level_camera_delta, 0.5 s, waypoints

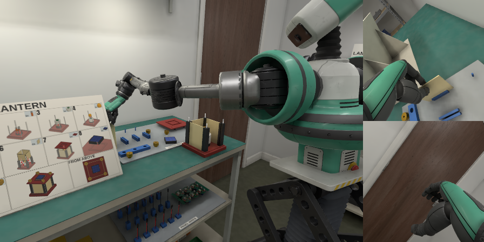R 570 85 1258, -25 77 59, -31 -64 70, 71, tips 15 4 125, 21 90 125, 4 90 125, -12 90 122, -27 91 109. L -306 310 872, 0 100 0, 77 0 64, 0, tips 16 -41 123, 17 -52 125, 6 -43 69, -10 -40 62, -21 -40 56. Base. Camera 416, 1 30 95, 100 -4 0

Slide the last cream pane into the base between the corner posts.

R499500500t500501500i500500500m500500500r500499500l500502500 L522461505t503477489i505523488m500500495r500499495l500499496 B499500500
